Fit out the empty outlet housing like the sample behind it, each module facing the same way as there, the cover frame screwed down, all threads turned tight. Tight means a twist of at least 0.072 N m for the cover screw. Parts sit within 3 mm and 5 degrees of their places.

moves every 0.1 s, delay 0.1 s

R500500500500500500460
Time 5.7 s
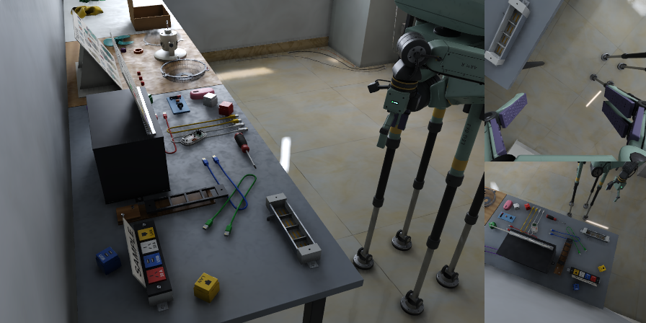C535 R599659505494600499556504583120e690622504

R495501496498502501460
R486503490494506503460
R476506484487512506460
R468508478479517510460
R460509472475524510460
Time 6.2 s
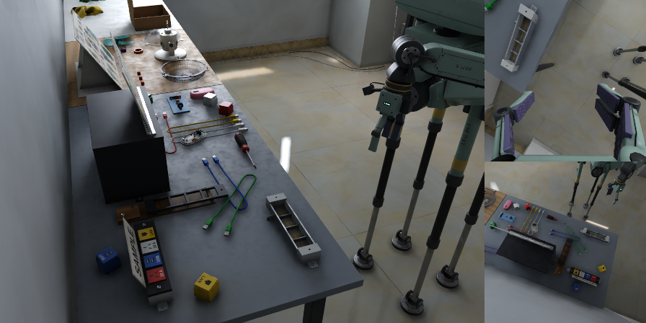C535 R591661500487598487565518574098e687623502

R453510468475530506467
R452511468478531501500
R452511469482530498500
R458509472486525497500
R467508477488518498500
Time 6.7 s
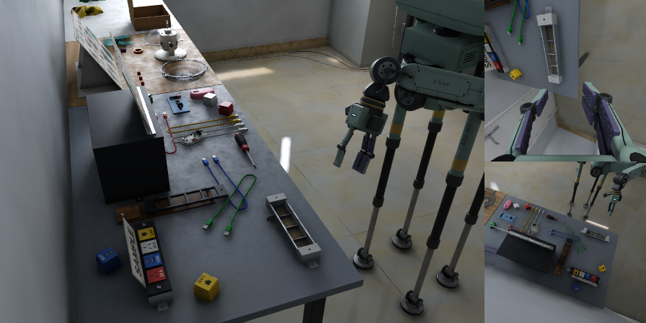C535 R567667483468587463589541519060e676629493

R475506483490512499500
R485503490494506500500
R492501494497503500500
hold
R499500500
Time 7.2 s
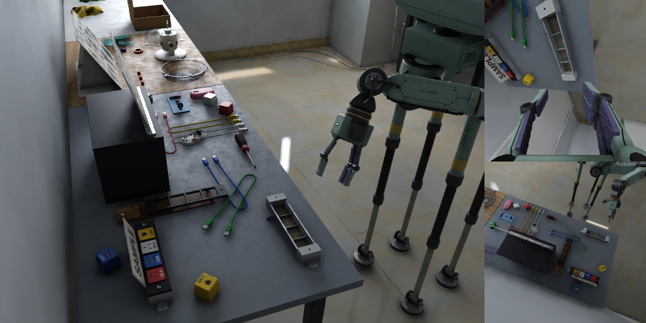C535 R557669476464583458592540500060e668630489

hold
hold
B504500500
B514499500
B528499500
R498502499500500500500 B542498500
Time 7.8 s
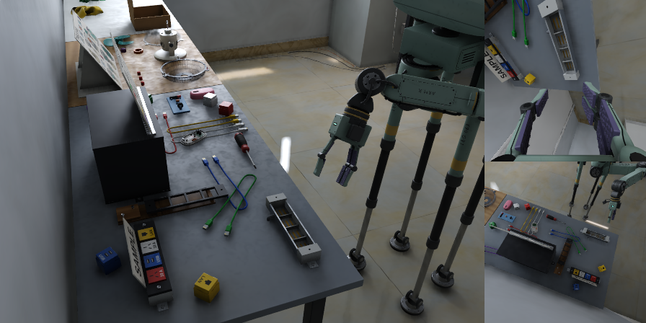C535 R555669475463583458591540500060e667630488

B552498500
B559497500
B562497500
B562497500
B555498500
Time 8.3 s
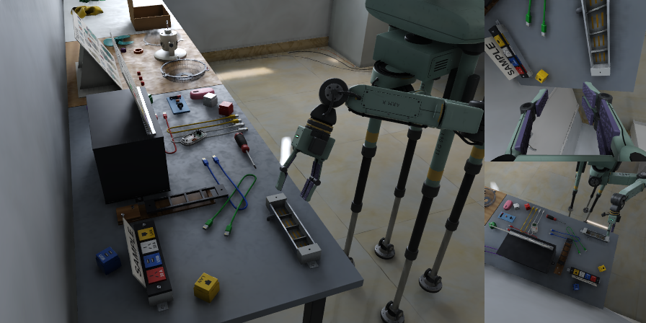C535 R525669459463583458592540500060e636631472

B548498500
B537498500
R501499501 B525499500
B511500500
hold
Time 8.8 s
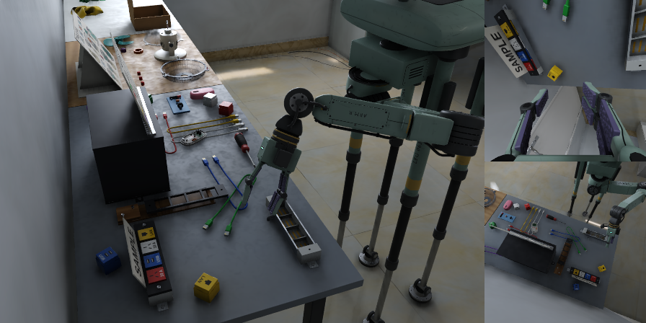C535 R510669450464583458592540500060e621631463

hold
hold
hold
hold
hold
R491503494499503498500
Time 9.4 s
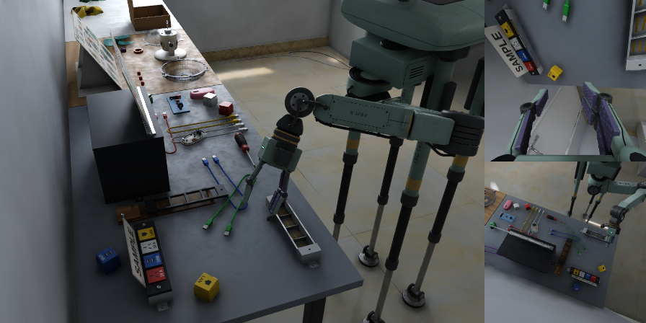C535 R510669450463583458591540500060e621631463

R481505487498507496500
R468505478496513493500
R459504471495518491500
R454509469495522488500
R457516471495523487500
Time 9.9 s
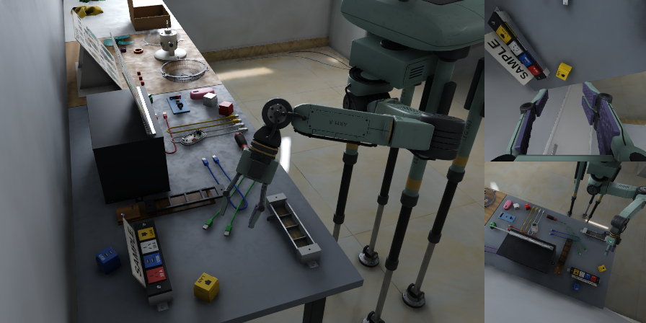C535 R493672438465586462593526473060e604631459

R468524479497520489500
R483527488499514492500
R493522495500509495500
R498516499500505497500
R500507500
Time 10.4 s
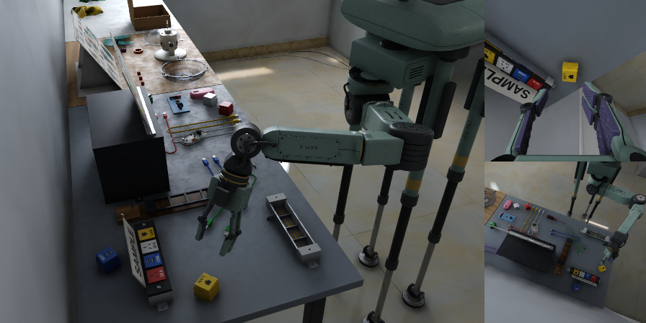C535 R483684432470590469586512451060e592636457

hold
hold
hold
R497508495503500497500
R493517490507500493500
R489525484512501488500
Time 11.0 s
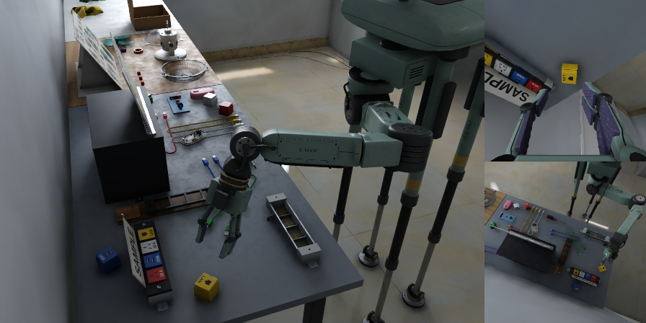C535 R482686430472592472586511451060e587638457

R488527482514501485500
R489530484515501484500
R492531489514501486500
R496527495509501491500
R499522498505501495500
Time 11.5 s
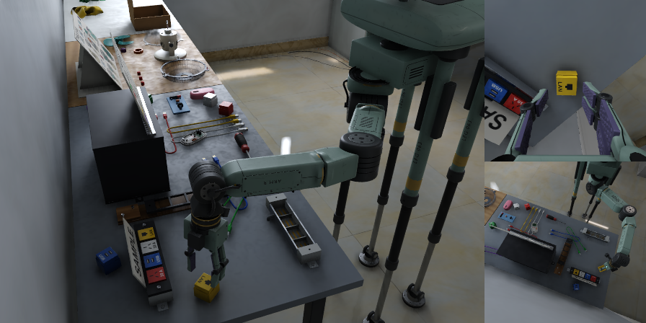C535 R477702423497600497587501451060e560647461

R500515499502500498500
R501511499500500499477
R500505500
hold
R500500500
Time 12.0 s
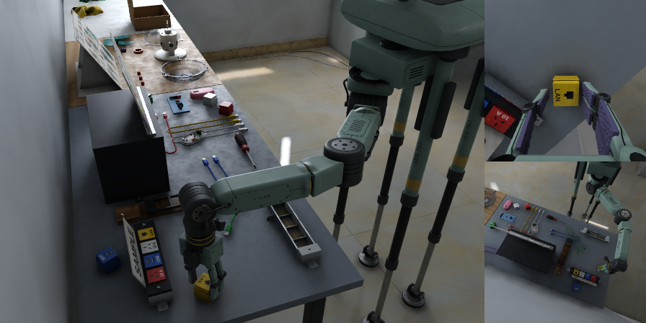C535 R477708423500600500587500450050e559649461

hold
hold
hold
hold
R500491500500500500490
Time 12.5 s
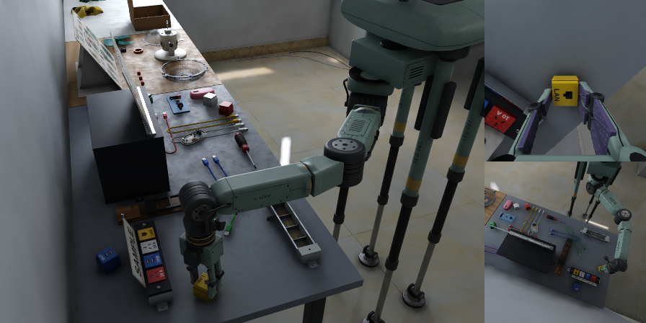C535 R477708423500600500587500450044e559649461

R500480500500499500500
R500471501499495501500
R501468502497489503500
R505470507494481508500
R508472512491474513500
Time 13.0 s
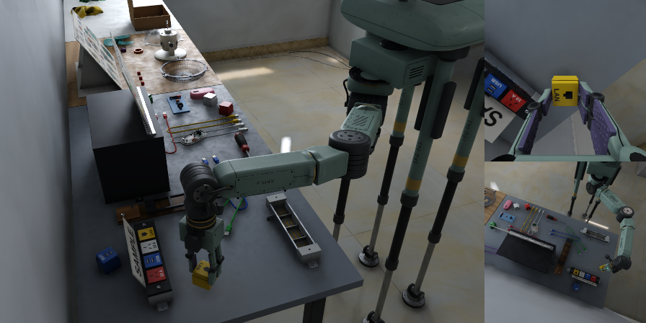C535 R478694424495600494594503465044e565641460

R512476516489470519500e560484489
R513480520489468523500e563489492
R514484523492467526500
R514487523496468526500
R516490524501467525500
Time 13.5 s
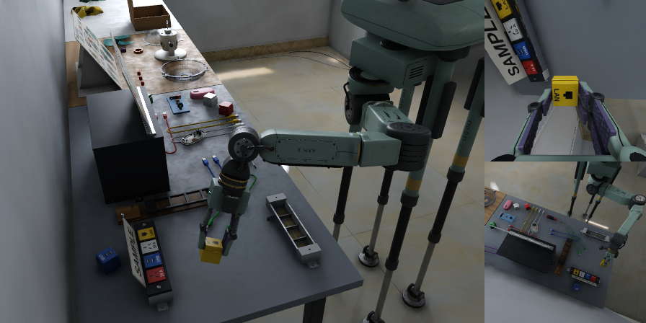C535 R484685433469589468592537513044e591635457

R516491526507466524500
R517493527513465521500
R517494526518465519500
R517496525519465517500
R517498525520465516500e509512499
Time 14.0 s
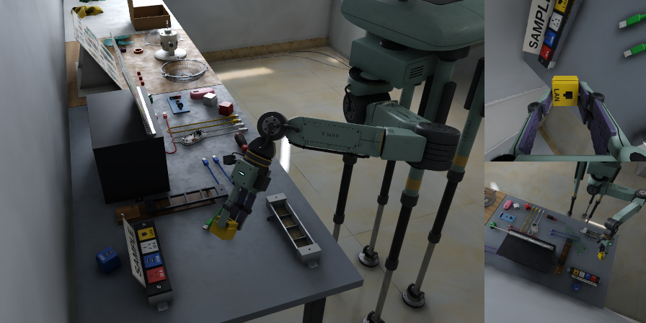C535 R494680449458581460538556574044e608637458

R516498525520466515500
R516499525520465515500
R517499525519465515500
R516500525519465515500
R516501525519465515500
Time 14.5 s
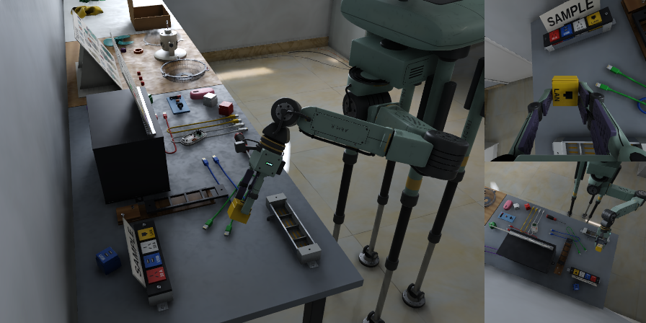C535 R502679461459583462475530592044e612642458

R517501525519465515500
R518502526520465512500
R518503527522464509500
R517505527524465503500
R517506526526466496500
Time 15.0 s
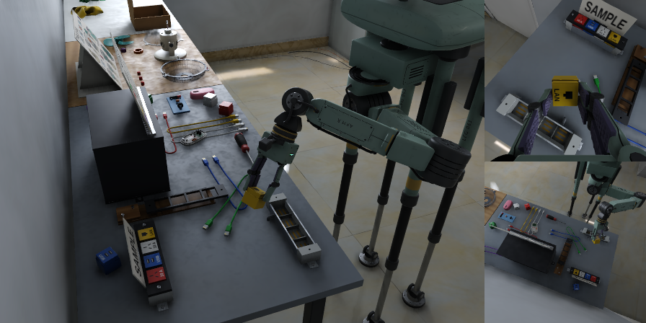C535 R512680477465589470417485553044e613647457

R517506526525467491500
R517507526523467487500e486478500
R518510527520467487500e491473503
R518512527516467488500e493482502
R515516523511471491500e495492501
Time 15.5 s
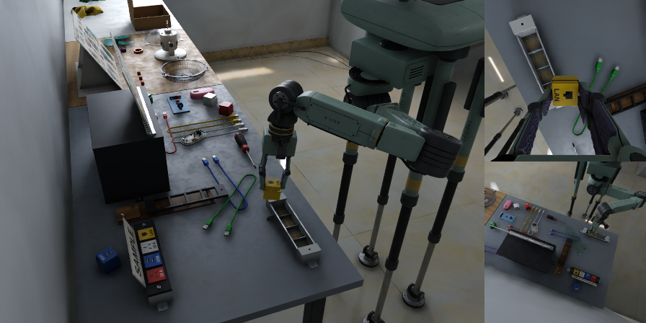C535 R521685490492599493400492496044e607640457

R511520517506476495500
R506518509502485498500
R502513503
R500508500
hold
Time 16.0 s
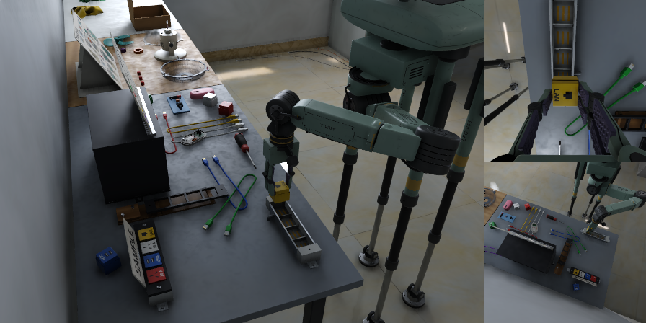C535 R525693496500600500406500466044e607639457

hold
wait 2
R504502499
R507505497
R506505497
R503505499
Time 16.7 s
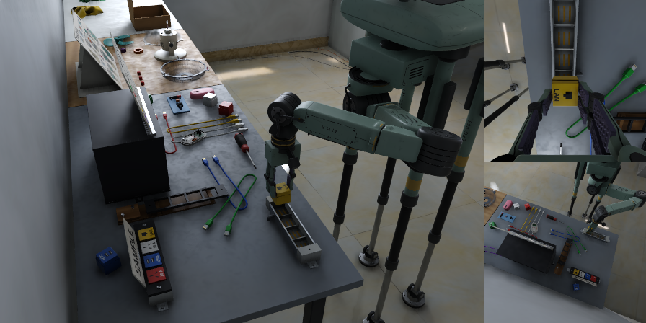C535 R527695495500600500406500467044e608639457

R501508500500501500500
R500510500
R500512500
R500513501
R499512502
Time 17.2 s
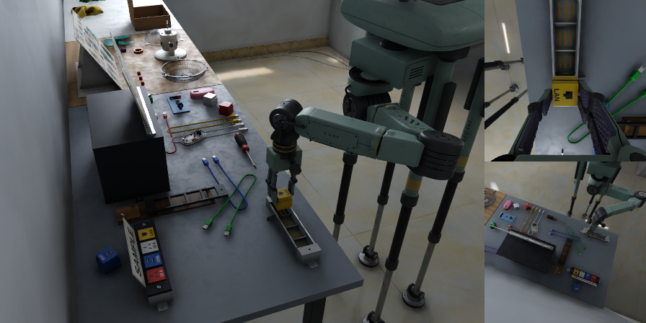C535 R527700495500600500406500467044e609642457

R499510502
R500509501
R500506500
R500503500
hold
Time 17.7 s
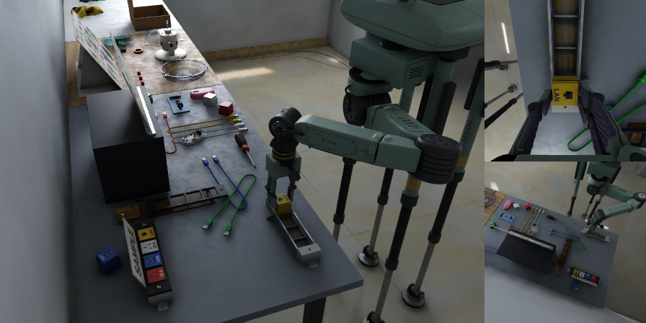C535 R527705496500600500406500467044e609644457

hold
hold
R500503500
R500506500
R500506500
R500504500500500500512
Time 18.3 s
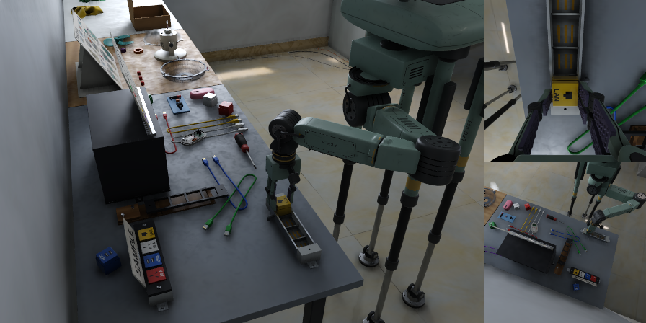C535 R527706496499600500406499467044e609645457

hold
R500504500
hold
hold
hold
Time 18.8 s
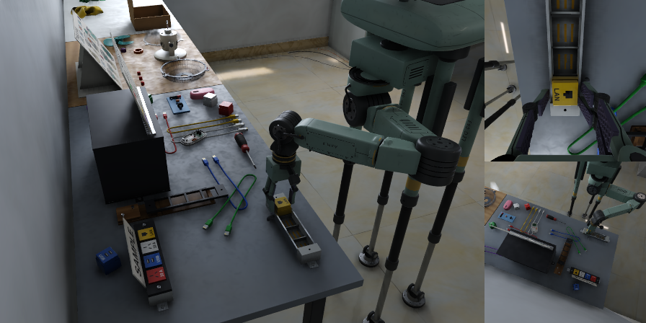C535 R527707496499600500406499467055e609645457

R500492500
R499481500499499501494e500494501
R495468498496497505500
R488462494493496511500
R475465487489495517500
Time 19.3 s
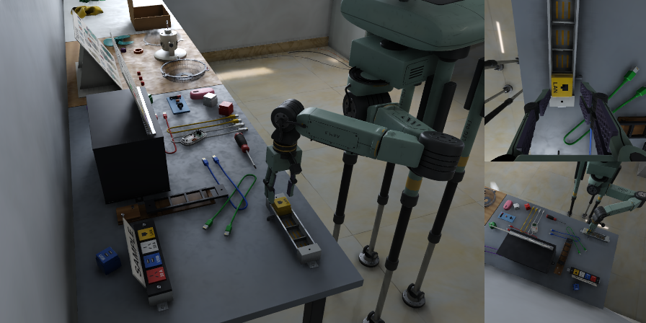C535 R524695494491599494407489464051e611640458

R462473480487493522500
R451484476488492523500
R447493474491492520500
R450498475495493514500
R454499476498494510500
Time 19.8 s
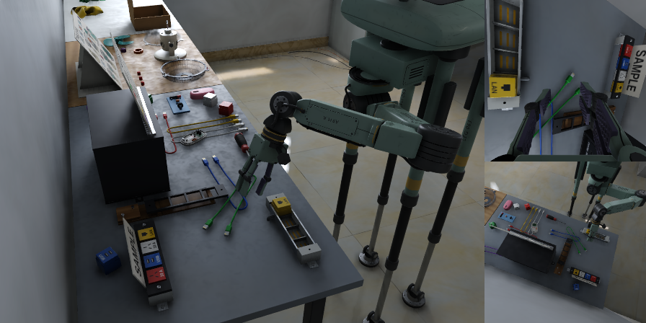C535 R500687482461588473423453458051e604638457

R463499481499496508500
R471497486499497507500
R479497490498498505500
R488497494499499503500
R495498497
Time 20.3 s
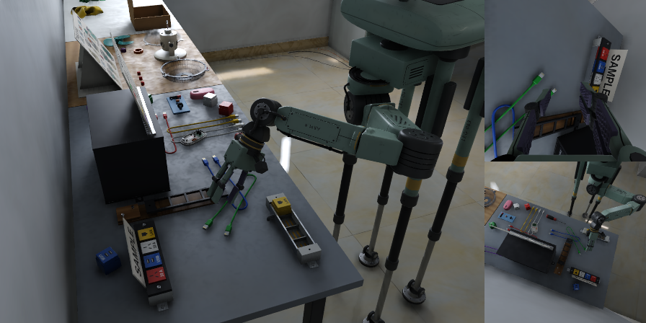C535 R486685475454583470430445455051e596640456

hold
hold
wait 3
B503499500
B513498500
B527495500
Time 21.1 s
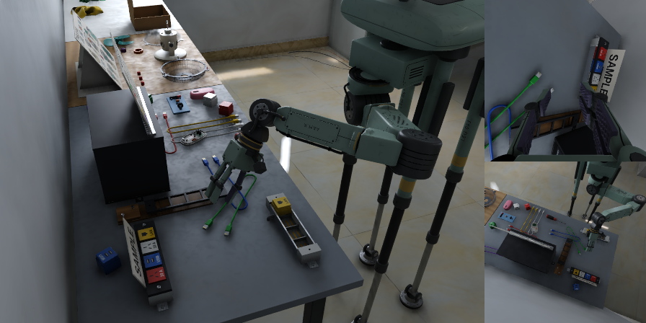C535 R485685475453583470431444455051e595640455

R498503499500500500500 B541493500
B551491500
B558489500
B559489500
B557490500
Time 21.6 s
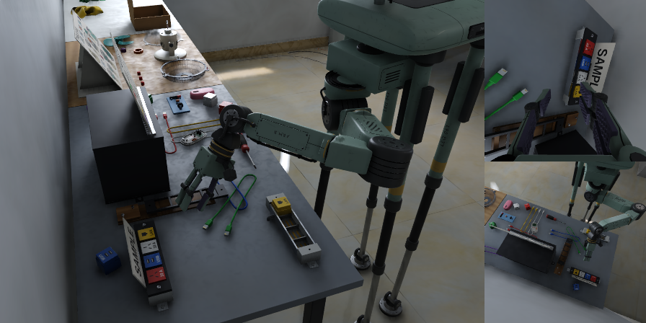C535 R465685466453583469431444455051e575640448

B550491500
B539493500
B527495500
B513498500
hold
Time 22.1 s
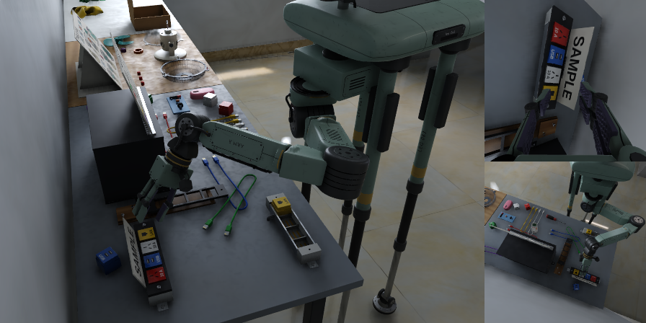C535 R440686457453583470430444455051e551640438

hold
hold
hold
R500500500
hold
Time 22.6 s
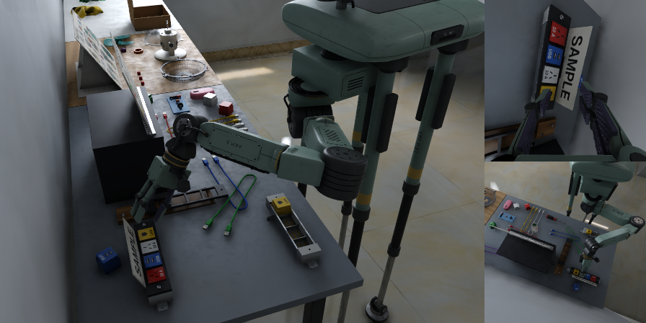C535 R441685457453583469431444455051e552640438

hold
R492500496502499497500
R482500491505498494500
R469499485509496491500
R461496480512494488500
R460496480513494484500
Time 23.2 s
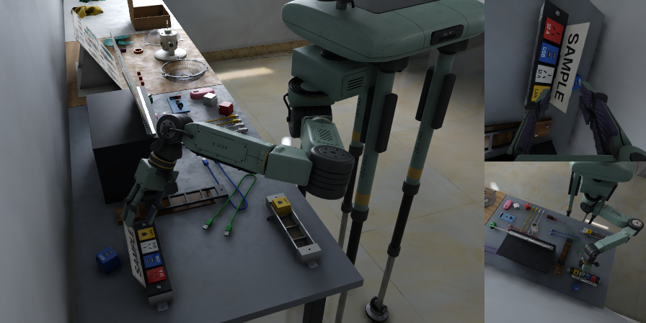C535 R434685453461588474428453449051e542639439

R463498482514494481500
R471504486513495482500
R478510490512496484500
R488513494508497488500
R495512498504498493500
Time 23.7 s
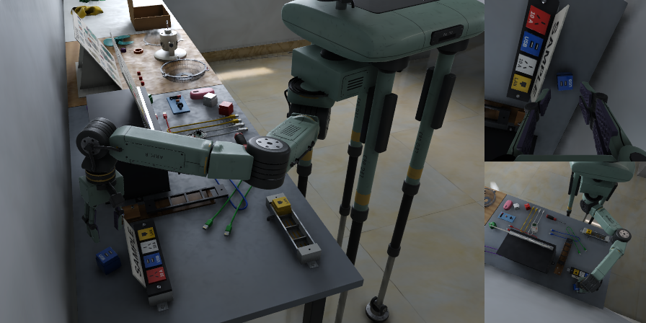C535 R415687444495600498425495434051e506639449

R499508499501499497500
hold
hold
R498509501500498500500
R497518501500497500500
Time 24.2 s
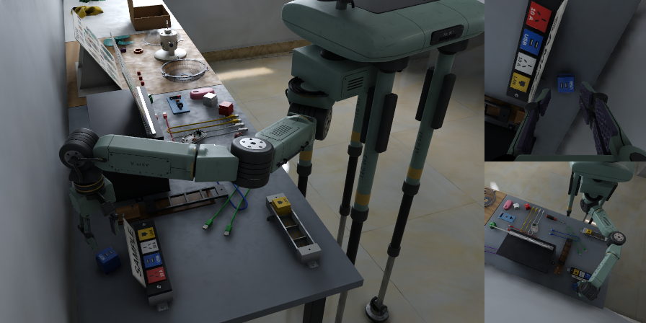C535 R415689444500600500426500433051e504640449

R497525501500497500500
R499524500
R500524500
R500522500499499500500
R500518500
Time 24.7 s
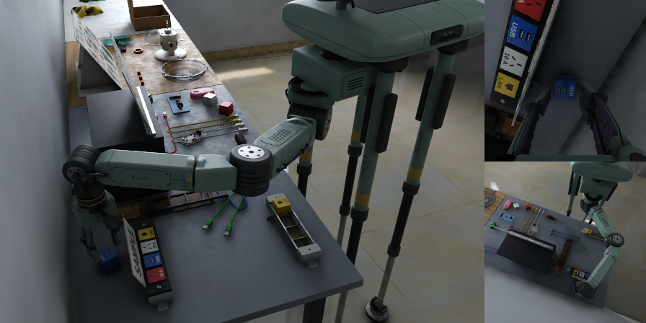C535 R414702444500600500429500430051e504647449

R500511500500500501500
R500505500
hold
hold
R500500500500500500486
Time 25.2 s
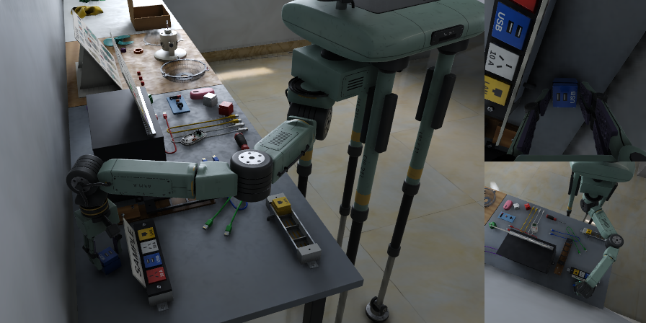C535 R414707444500600500429500430051e504649448

hold
hold
hold
hold
hold
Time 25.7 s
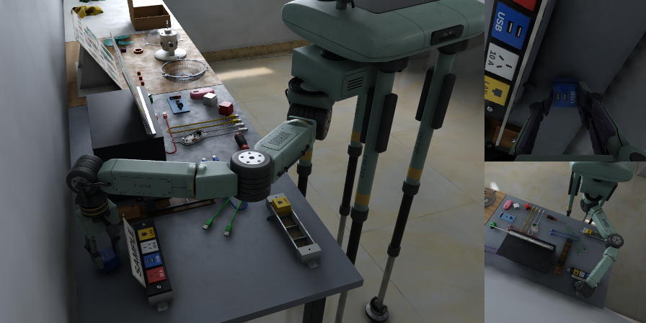C535 R414707444500600500429500430041e504649448

R500500500500500500494
hold
hold
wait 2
R500490500
R500480500
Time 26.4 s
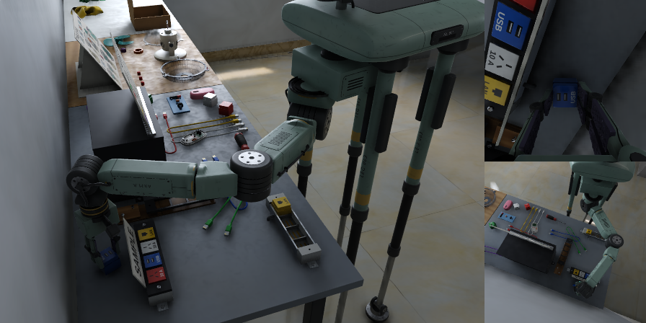C535 R414705444500600500429500430041e504648448

R500472500
R500469500
R500469500500502500500
R500467500498505502500
R501464499493513507500
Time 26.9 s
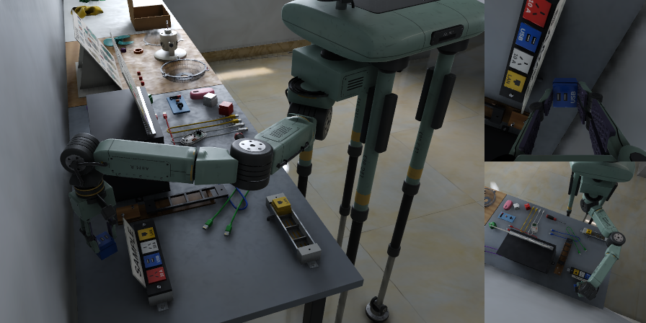C535 R414689444498600499427498432041e504640449

R503463497487522514500e532483488
R507464496481528518500e546487483
R511467495478530518500
R517471494476531514500
R524478493476531508500
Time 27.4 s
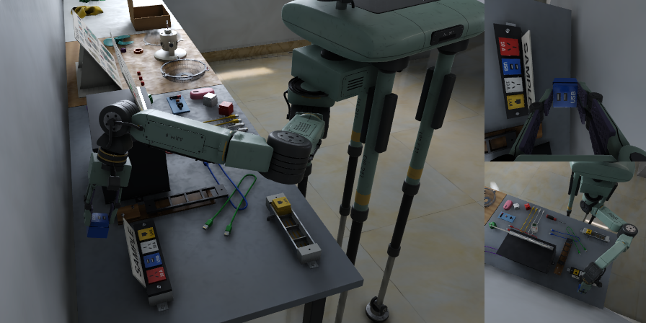C535 R419670442463589473411458484041e529632442

R530488491476532500500
R534499490476533493500
R533509490479533486500
R532516491481533481500
R532521491483532479500
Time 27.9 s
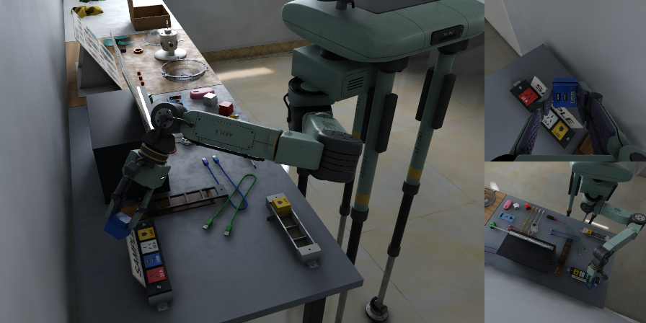C535 R434670438455582464416475548041e548631441

R532524492484532478500
R532525491484532480500
R532524491484530483500
R530519492485525488500
R527514493487520491500
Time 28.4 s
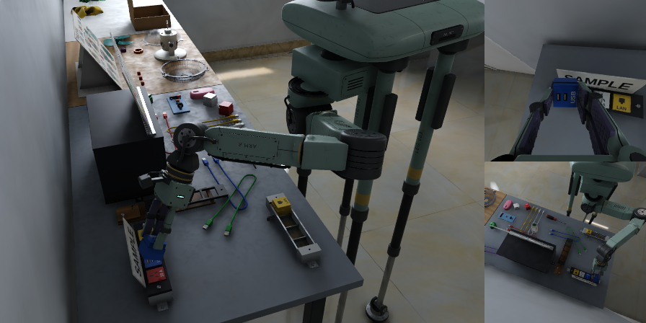C535 R452682433463585462456520587041e562630442

R520507494492513495500
R513503496495507497500
R506501498498503499500
hold
hold
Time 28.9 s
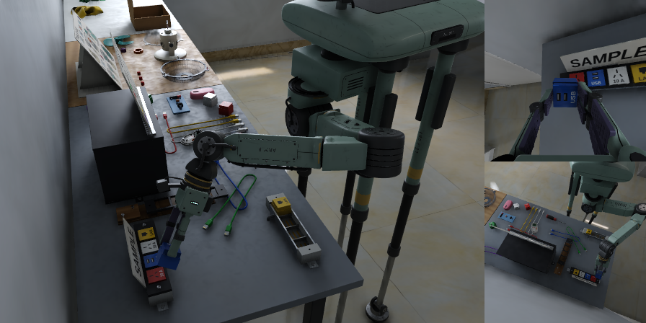C535 R459685431462583459473533591041e572631444

R500499500
hold
hold
B497499500
B489497500
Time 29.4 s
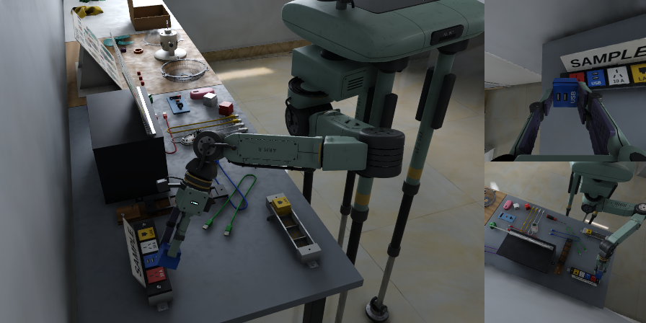C535 R459685431462583459473533591041e572631444

B477494500
B465491501
B454488501
B446485501
B442484500
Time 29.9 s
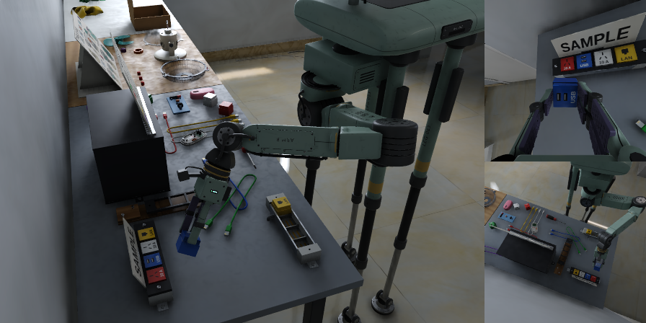C535 R474685446462583459473533590041e587631459

B438483500
B438483501
B441484501
B446485501
B454487501
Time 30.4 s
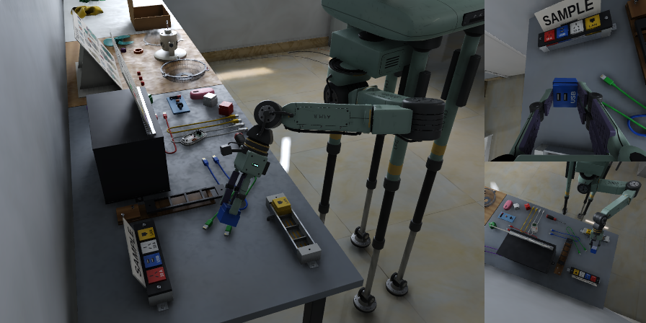C535 R495685468462583458473533590041e606631479

B462490501
B472493500
B485496500
hold
hold
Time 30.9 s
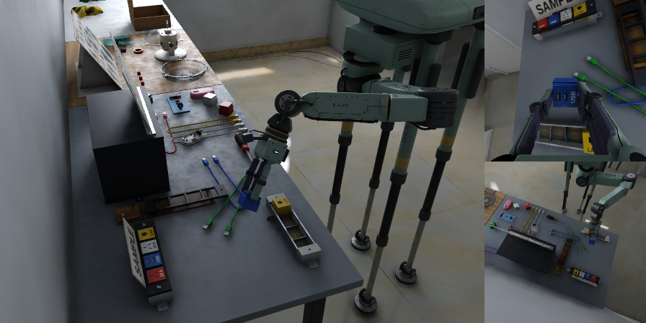C535 R506685479462583458472533590041e619631493

hold
hold
hold
hold
R507500498500506495500
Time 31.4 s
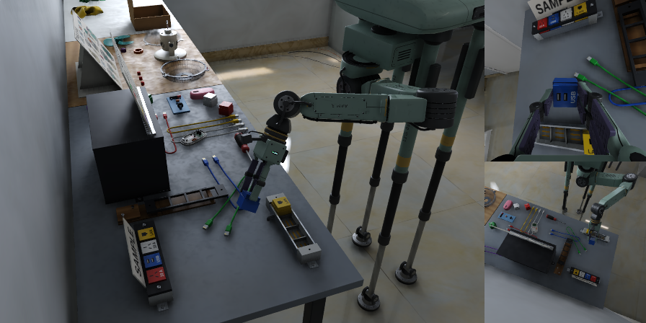C535 R506685479462583458472533590041e619631493

R516500496499513490500
R523499493497521485500
R527498492496528481500
R529497492496534478500
R529497492497537478500
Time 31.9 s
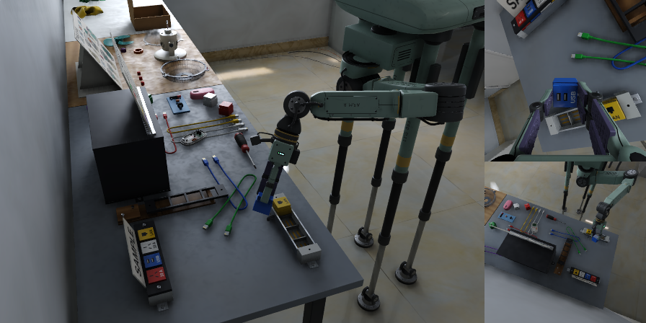C535 R518684476472591468522539590041e626628497

R529497491500539478500
R527499492503538479500
R526502493507537480500
R524507494511534483500
R519513496512529486500
